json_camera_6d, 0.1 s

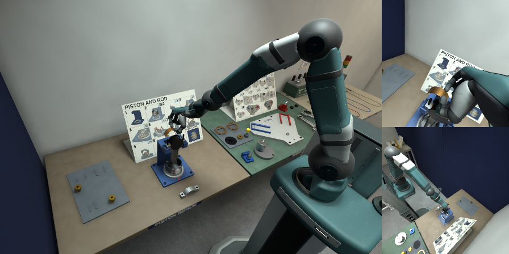R -74 13 924, -38 83 42, -53 -56 63, 6, tips 18 31 106, 18 60 108, 6 44 65. Base. Camera 856, 10 -79 -61
{"arm": {"position": [-0.074, 0.013, 0.924], "rotation": [-0.759, -0.016, -0.651, -0.532, -0.562, 0.633], "gripper": 0.006, "thumb": [0.018, 0.031, 0.106], "index": [0.018, 0.060, 0.108], "middle": [0.006, 0.044, 0.065]}, "base": [0.000, 0.000, 0.000]}

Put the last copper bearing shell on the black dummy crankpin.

{"arm": {"position": [-0.058, 0.011, 0.933], "rotation": [-0.776, 0.008, -0.631, -0.534, -0.540, 0.651], "gripper": 0.002, "thumb": [0.018, 0.033, 0.105], "index": [0.019, 0.056, 0.106], "middle": [0.006, 0.044, 0.065]}, "base": [0.000, 0.000, 0.000]}
